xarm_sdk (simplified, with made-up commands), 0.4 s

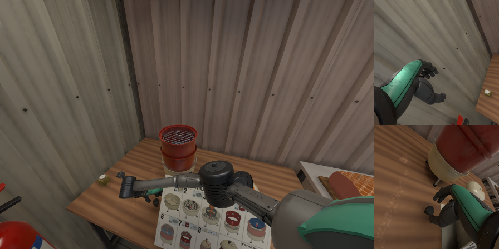R 522 -38 79, 0 0 -100, 50 -87 0, 41, tips 15 19 124, 24 75 126, 6 75 125, -10 40 66, -21 40 59. L 560 319 612, 37 8 -93, -91 -15 -38, 58, tips 15 -10 124, 21 -83 125, 4 -83 126, -13 -84 122, -27 -86 109. Base. Head -23 26. Camera 102 -35 691, 81 -35 -47, -38 -92 1
right.set_servo_cartesian([521.6, -37.6, 79.3, -179.9, -0.4, 30.0])
right.set_gripper_position(363)
right.move_thumb(14.9, 18.7, 124.3)
right.move_index(24.0, 75.0, 125.7)
right.move_middle(6.1, 74.5, 125.2)
right.move_ring(-9.7, 40.4, 65.9)
right.move_little(-20.9, 39.6, 59.0)
left.set_servo_cartesian([560.1, 319.4, 612.5, -157.7, 0.9, -80.5])
left.set_gripper_position(512)
left.move_thumb(14.6, -10.3, 124.2)
left.move_index(20.7, -83.3, 125.4)
left.move_middle(3.9, -83.0, 125.7)
left.move_ring(-12.7, -83.7, 121.5)
left.move_little(-27.3, -85.7, 109.4)
base.move(0.0, 0.0, 0.0)
head.move(-22.6, 25.8)

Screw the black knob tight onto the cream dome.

right.set_servo_cartesian([517.2, -41.6, 58.4, -179.8, -0.3, 30.0])
right.set_gripper_position(362)
right.move_thumb(15.0, 18.7, 124.3)
right.move_middle(6.1, 74.6, 125.2)
right.move_ring(-9.7, 40.2, 66.2)
right.move_little(-20.6, 39.6, 59.1)
left.set_servo_cartesian([560.0, 318.9, 612.7, -157.7, 0.9, -80.5])
left.move_thumb(14.7, -10.1, 124.2)
left.move_index(20.7, -83.4, 125.4)
left.move_middle(3.9, -83.1, 125.7)
left.move_ring(-12.7, -83.9, 121.6)
left.move_little(-27.4, -85.1, 109.4)
